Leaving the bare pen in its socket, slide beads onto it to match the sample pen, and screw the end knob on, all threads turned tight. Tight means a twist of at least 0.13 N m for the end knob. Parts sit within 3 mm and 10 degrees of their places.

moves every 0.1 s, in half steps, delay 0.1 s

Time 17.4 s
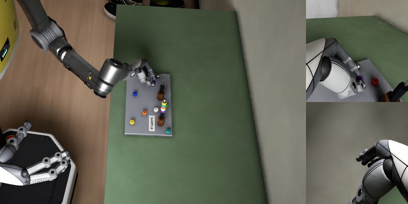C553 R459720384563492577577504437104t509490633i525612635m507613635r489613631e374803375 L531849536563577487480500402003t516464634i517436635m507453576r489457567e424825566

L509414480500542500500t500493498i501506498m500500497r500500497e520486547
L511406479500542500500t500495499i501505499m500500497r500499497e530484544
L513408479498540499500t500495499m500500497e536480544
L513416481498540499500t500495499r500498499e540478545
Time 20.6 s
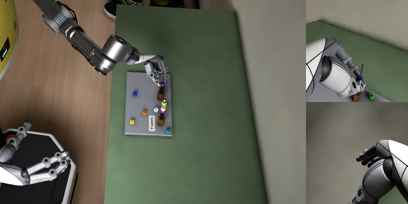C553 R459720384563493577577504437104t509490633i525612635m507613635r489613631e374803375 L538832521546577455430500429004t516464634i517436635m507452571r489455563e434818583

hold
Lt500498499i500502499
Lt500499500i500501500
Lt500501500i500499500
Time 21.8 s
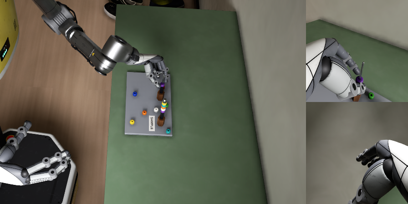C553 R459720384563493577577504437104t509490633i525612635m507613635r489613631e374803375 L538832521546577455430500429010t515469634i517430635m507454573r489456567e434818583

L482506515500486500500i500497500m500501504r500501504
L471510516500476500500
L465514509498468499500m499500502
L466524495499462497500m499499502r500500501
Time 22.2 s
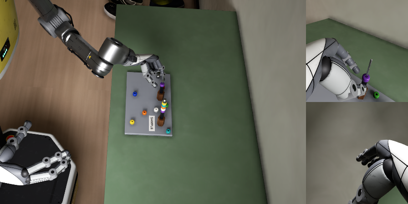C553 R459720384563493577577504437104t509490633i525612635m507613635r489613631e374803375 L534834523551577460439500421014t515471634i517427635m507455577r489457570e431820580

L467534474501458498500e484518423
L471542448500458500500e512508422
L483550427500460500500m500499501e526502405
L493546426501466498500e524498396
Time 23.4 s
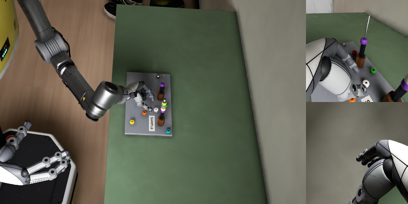C553 R459720384563493577577504437104t509490633i525612635m507613635r489613631e374803375 L529848506564575487480500402015t515471634i517427635m507453580r489457571e431823548

L515518501
L515518501t500498500
L513516498t501495500i500504500
L511512498t501495500
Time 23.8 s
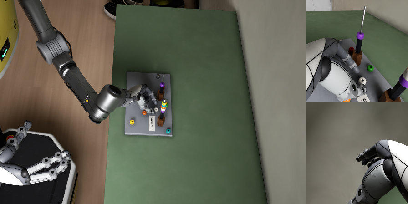C553 R459720384563493577577504437104t509490633i525612635m507613635r489613631e374803375 L532852505564576487480500402014t515470634i517427635m507453580r489457571e433823548

L506508500t501495500i500504500
L501502503t501496500i500504500
Lt501496500i500504500
L501500504500498500500t501495500i500505500
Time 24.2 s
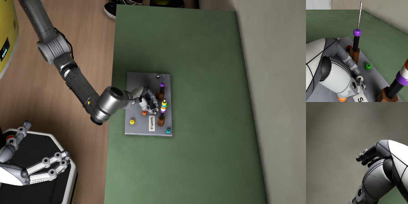C553 R459720383563492577577504437104t509490633i525612635m507613635r489613631e374803375 L533853505564575486480500402006t516465635i517433635m507453580r489457571e434822547

Lt501494500i500505500
L499500504t500498500i500501500
L499500504500502500500t501494498i501505498r500500499
L496492507500508500500t501489496i502510496m500500497r500500497
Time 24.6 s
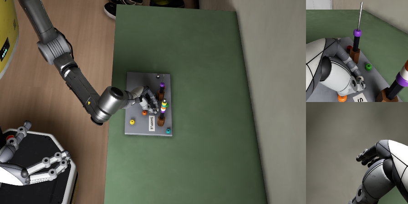C553 R459720383563493577577504437104t509490633i525612635m507613635r489613631e374803375 L534853505564575487480500402004t516464635i517435636m507453580r489456571e434822547

L489480513500514500500t502485495i502512496
L483458524500522500500t501491497i501508498m500500496r500500497
L477438537500530500500t500495499i500505499m500500497r500500497e484506579
L477426549500532500500t500495498i500506498m500500497r500500497e498498601
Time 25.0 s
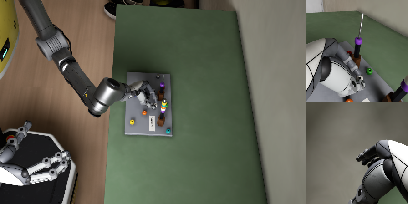C553 R459720383563492577577504437104t509490633i525612635m507613635r489613631e374803375 L531848508562576479468500405002t516462634i517435636m507453576r489456568e432823553

L483420556500532500500t500493498i501508498m500500497r500500497e505490605
L495418558500532500500t501491497i502508497m500500497r500499497e510482596
L507416555500532500500t501489497i502509497m500500497r500499497e516476590
L518418546500532500500t501490497i501508497m500500497e528470581
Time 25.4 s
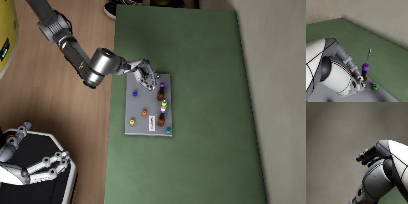C553 R459720384563492577577504437104t509490633i525612635m507613635r489613631e374803375 L528831519555576466447500415003t516463634i518436635m507453572r489456564e431822574

L528422535498532499500t500494499i500504499m500500497r500499498e538466570
L528438522498526499500t500494499m500499499r500499500e536470550
L523456512501518498500t500493498i500506498e530478531
L511476506t500494498i500506498m500500501e518488515
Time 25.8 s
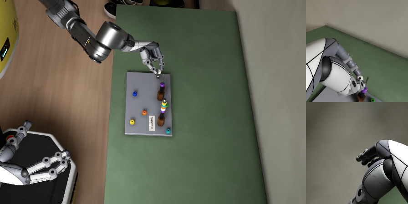C553 R459720384563493577577504437104t509490633i525612635m507613635r489613631e374803375 L534816524547576454430500428003t516463635i517435635m507452570r489454562e439814589

Lt500495498
Lt500495498r500500501
Lt500494499m500500501
hold
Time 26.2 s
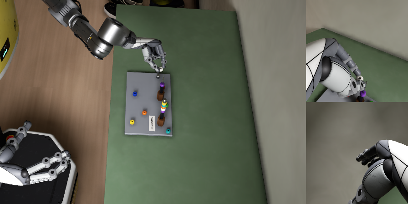C553 R459720383563492577577504437104t509490633i525612635m507613635r489613631e374803375 L534815524547576454430500429003t516463634i517435635m507452571r489454563e440814590

hold
L499500502
L499500502
L499500504
hold
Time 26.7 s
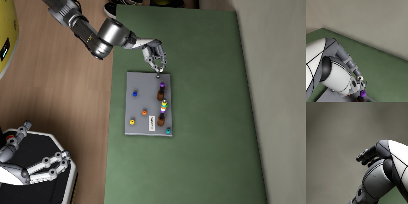C553 R459720384563493577577504437104t509490633i525612635m507613635r489613631e374803375 L535815524547576454430500429003t516463635i517435635m507452571r489454563e440814590

hold
hold
L504498493t500494498i501505499
L511498485
L515498482
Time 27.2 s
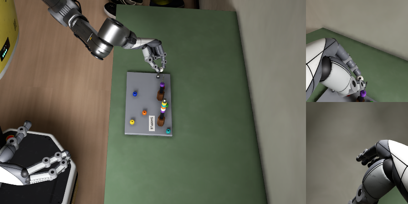C553 R459720384563493577577504437104t509490633i525612635m507613635r489613631e374803375 L535815523547576454430500429003t516463635i517435635m507452571r489454563e441814588

L511500485t500495498i501506498
L504502493t500495498
L500504500t500495498
L499506502t500494499
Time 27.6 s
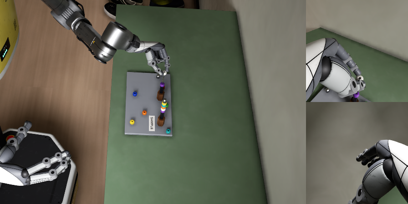C553 R459720383563493577577504437104t509490633i525612635m507613635r489613631e374803375 L538816521547576454430500429003t516463634i517435635m507452571r489454563e443814586

L499508502t500494499
L497510501t500494499
L497512503t500494499
L499520504t500494498
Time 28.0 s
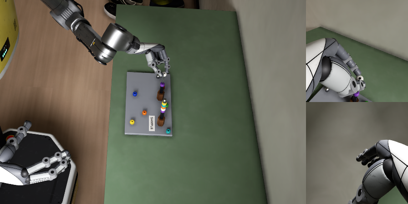C553 R459720384563493577577504437104t509490633i525612635m507613635r489613631e374803375 L538818521547576454430500429003t516463634i517435635m507452571r489454563e442814586

L499528502t500494498e491502503
L497536501e488502504
L497540503e486504504
L497536503
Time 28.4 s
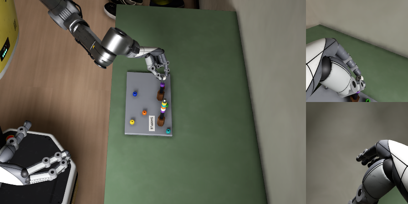C553 R459720384563493577577504437104t509490633i525612635m507613635r489613631e374803375 L538825521547576454430500429003t516463634i517435635m507452571r489454563e439815587

L497528501
L499516502
hold
hold
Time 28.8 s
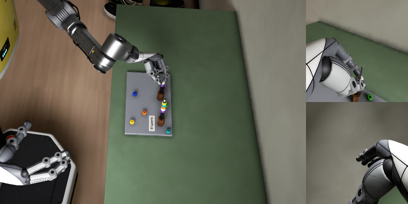C553 R459720383563493577577504437104t509490633i525612635m507613635r489613631e374803375 L538830521547576454430500429003t516463634i517435635m507452571r489454563e437816587

hold
hold
hold
L497498501
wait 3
Lt500497499i500503499
Lt500501500i500501500
Li500499500
hold
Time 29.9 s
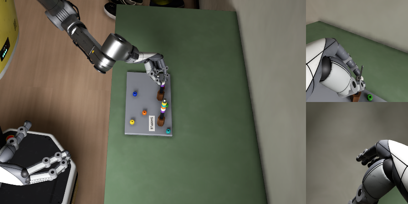C553 R459720384563493577577504437104t509490633i525612635m507613635r489613631e374803375 L538830521547576454430500429004t516464634i517435635m507452571r489454563e437816587

Lt500501500i500499500
Li500499500
Lt500504500i500496500
Lt499504500m500500501r500500501
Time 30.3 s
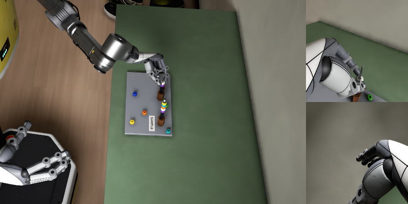C553 R459720384563493577577504437104t509490633i525612635m507613635r489613631e374803375 L538830521547576454430500429006t516465634i517433635m507452571r489454563e437816587

Li499498500m500502504r500501504
Lm500501506r500501505
L489504509t499503500i499498500m500500506r500501505
L471516522500502500500r500501504
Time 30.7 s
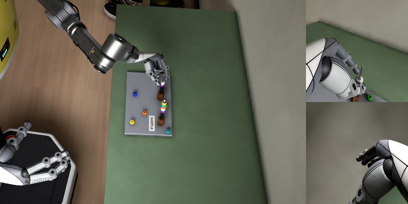C553 R459720384563493577577504437104t509490633i525612635m507613635r489613631e374803375 L538830521547576454430500429011t515469634i517430635m507454575r489455567e437816587

L453532514500508500500i500498500m500500502
L439546488499518502500m500500502e454502529
L437552456499520502500r500500501e463506509
L450554430500518500500e478514478
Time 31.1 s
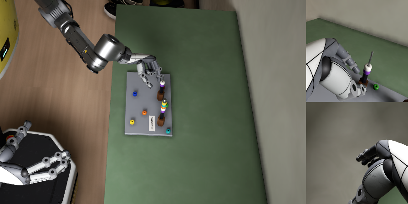C553 R459720384563493577577504437104t509490633i525612635m507613635r489613631e374803375 L529836521543576452426500433015t515471634i517427635m507453579r489456571e429817591

L464550427500514500500e487516464
L475538443500510500500e494512473
L484524467499508502500e497506484
L491510489e499502496
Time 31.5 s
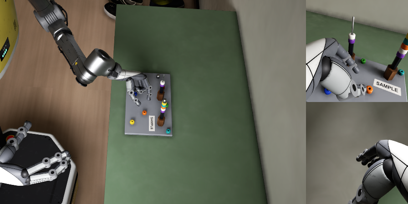C553 R459720383563493577577504437104t509490633i525612635m507613635r489613631e374803375 L521846507538576448419500441015t515472634i517427635m507453580r489456571e426820586

hold
hold
hold
L503506497
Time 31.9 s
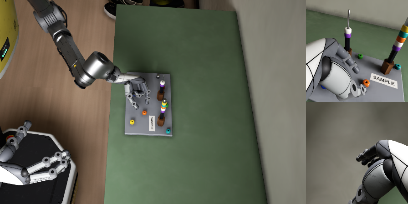C553 R459720384563493577577504437104t509490633i525612635m507613635r489613631e374803375 L520848505537577447418500443015t515472634i517427635m507453580r489456571e425820585

L507514492
L508518488
L506516487t501497500i500501500
L506516489t501494500i500505500
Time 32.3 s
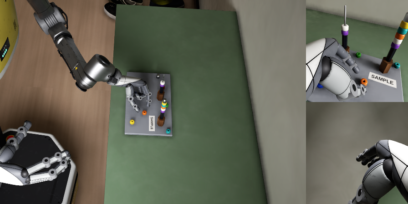C553 R459720383563493577577504437104t509490633i525612635m507613635r489613631e374803375 L521850504536577447418500443015t515472634i517427635m507453580r489456571e426820583

L505514491
L503508497t501495500i500505500
Lt501495500i500505500
Li500505500
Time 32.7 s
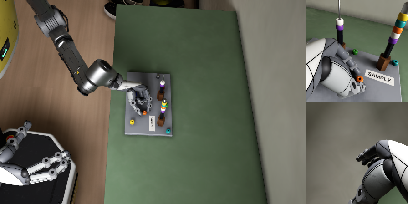C553 R459720383563493577577504437104t509490633i525612635m507613635r489613631e374803375 L523853501536577447418500443006t516465635i517433636m507453580r489456571e427821581

Lt501495500i501505500
Lt501496498i501504498r500500499
Lt501491497i502509497m500500497r500500497
L499498502t501487495i502513495
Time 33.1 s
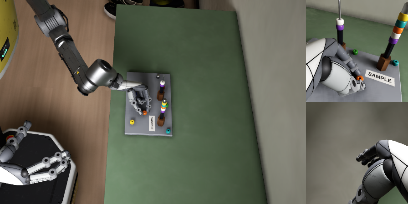C553 R459720384563493577577504437104t509490633i525612635m507613635r489613631e374803375 L523853502536577447418500443003t516463635i517435636m507453580r489456571e427821581

L501482511501498498500t501487496i501512496m500500496r500500497
L502460524501494498500t501487496m500500497r500500497e506494515
L507436541500492500500t501488496i502512496m500500497r500500497e513490525
L512416553500492500500t501488496m500500497r500500497e517486531
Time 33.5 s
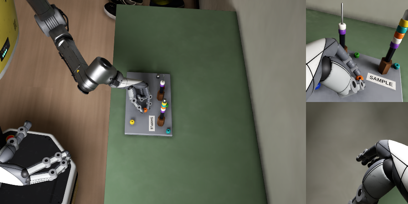C553 R459720383563492577577504437104t509490633i525612635m507613635r489613631e374803375 L523848505538577448420500441002t516462634i517435635m507453575r489456567e428820584

L515404562500490500500t501488496m500500497r500499497e521484532
L519402563500490500500t501488496m500500497r500499497e526482530
L528402560500490500500t501488496m500500497r500499497e537480521
L535406552500488500500t501488496m500500497e547480512
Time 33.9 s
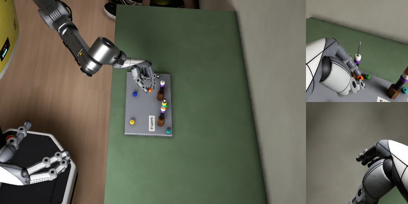C553 R459720384563492577577504437104t509490633i525612635m507613635r489613631e374803375 L526831516541576450423500436002t516462634i517435635m507453572r489455563e431817589

L538426538500486500500t501488496m500499497r500499498e547484499
L532450525500488500500t501488496
L519472513t501488496r500499499
Lt501488497
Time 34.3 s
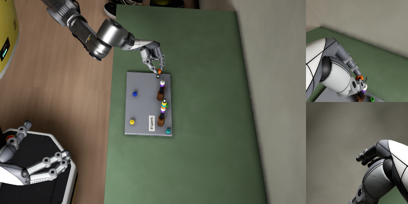C553 R459720383563493577577504437104t509490633i525612635m507613635r489613631e374803375 L534816524545576454429500429002t516462634i517435635m507452568r489454560e440814590

Lt501488497
Lt501488496
L500500500t501488496
L506500494
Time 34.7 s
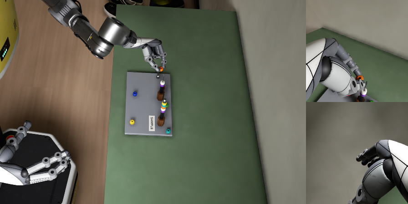C553 R459720384563493577577504437104t509490633i525612635m507613635r489613631e374803375 L534815524546576454429500429002t516462634i517435635m507452568r489454560e440814589

L511498487
L512498483
L511500485
L506502494
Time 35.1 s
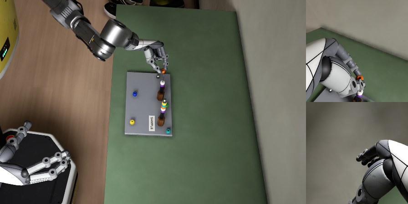C553 R459720383563493577577504437104t509490633i525612635m507613635r489613631e374803375 L537815522545576454429500429002t516462634i517435635m507452568r489454560e442814587

L501504498
L497508501
L497510501
L497510501
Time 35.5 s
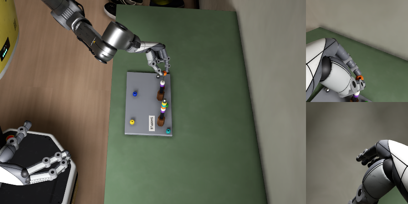C553 R459720384563493577577504437104t509490633i525612635m507613635r489613631e374803375 L538816520546576454429500429002t516462634i517435635m507452568r489454560e443814586

L497512501
L499522504e494502506
L499534504e489502507
L499538504e486504504
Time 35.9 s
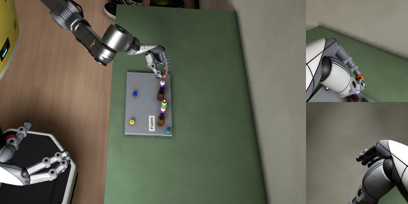C553 R459720383563493577577504437104t509490633i525612635m507613635r489613631e374803375 L538821520545576454429500429002t516462634i517435635m507452568r489454560e441815587

L497534501e487504500
L497522501
hold
hold
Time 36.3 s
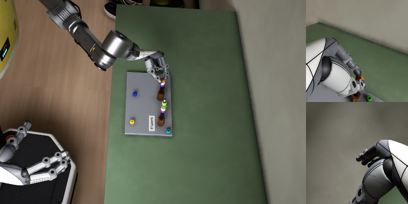C553 R459720384563493577577504437104t509490633i525612635m507613635r489613631e374803375 L538827520545576454429500429002t516462634i517435635m507452568r489454560e439815587

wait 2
Lt501494498i501506498
Lt500499500i500501500
Lt500501500i500499500
hold
